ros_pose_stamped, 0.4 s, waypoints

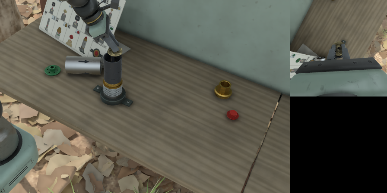R 488 -147 253, 28 -42 -86, -84 -54 -1, 18. Base. Camera -306 -671 967, 63 31 -71, 50 -87 6
pose: {position: {x: 0.4884, y: -0.1469, z: 0.2529}, orientation: {x: 0.846, y: -0.464, z: 0.232, w: 0.123}}
gripper: {position: 0.0183}
base: {forward: 0.0000, left: 0.0000, turn_left: 0.000}

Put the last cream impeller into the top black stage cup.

pose: {position: {x: 0.4887, y: -0.1366, z: 0.2510}, orientation: {x: 0.846, y: -0.465, z: 0.232, w: 0.122}}
gripper: {position: 0.0003}
